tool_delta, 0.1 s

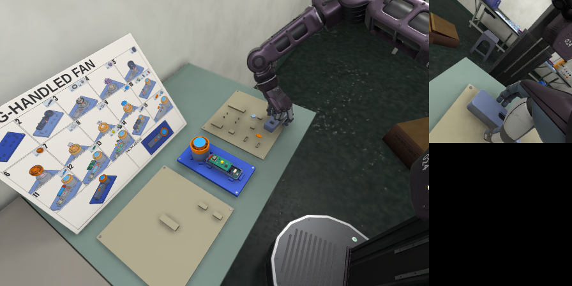R 197 542 520, 0 100 0, 74 0 -68, 48, tips 13 9 105, 20 69 105, 5 69 105, -8 34 56, -18 33 50. Base. Camera 561, -2 79 61, 100 2 0

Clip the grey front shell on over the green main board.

R500500500500500500493t500505500i500495500m500495500r500500500l500500500
